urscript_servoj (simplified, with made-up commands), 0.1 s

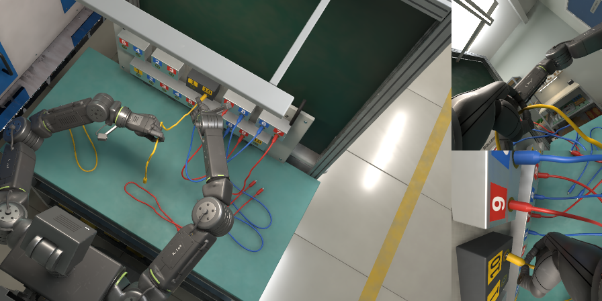R joints 112 16 -121 61 -51 40 -26, 716 -18 269, 59 77 -22, 0 -27 -96, 0, tips 15 31 90, 16 44 92, 6 38 53, -8 36 46, -18 35 42. L joints 68 37 -47 105 112 -43 -27, 491 -12 357, 10 -73 -68, -14 66 -74, 0, tips 15 -38 89, 15 -51 90, 5 -38 53, -9 -36 47, -18 -35 42. Torso joints 656. Base. Camera 16 -312 1710, 38 8 -92, 49 -86 13
right: servoj([1.9488, 0.2833, -2.1159, 1.0614, -0.8957, 0.6946, -0.4572])
right: rq_move(255)
right: set_thumb([0.015, 0.031, 0.090])
right: set_index([0.016, 0.044, 0.092])
right: set_middle([0.006, 0.038, 0.053])
right: set_ring([-0.008, 0.036, 0.046])
right: set_little([-0.018, 0.035, 0.042])
left: servoj([1.1804, 0.6418, -0.8185, 1.8269, 1.9600, -0.7586, -0.4628])
left: rq_move(255)
left: set_thumb([0.015, -0.038, 0.089])
left: set_index([0.015, -0.051, 0.090])
left: set_middle([0.005, -0.038, 0.053])
left: set_ring([-0.009, -0.036, 0.047])
left: set_little([-0.018, -0.035, 0.042])
set_torso([0.656])
set_base([0.000, 0.000, 0.0000])

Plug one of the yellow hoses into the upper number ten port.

right: servoj([1.9262, 0.2719, -2.0964, 1.0017, -0.8837, 0.7198, -0.4958])
right: set_thumb([0.018, 0.052, 0.075])
right: set_index([0.021, 0.024, 0.075])
right: set_little([-0.018, 0.034, 0.043])
left: servoj([1.1801, 0.6350, -0.8197, 1.8145, 1.9622, -0.7628, -0.4703])
left: set_thumb([0.018, -0.052, 0.080])
left: set_index([0.018, -0.038, 0.084])
left: set_little([-0.018, -0.035, 0.043])
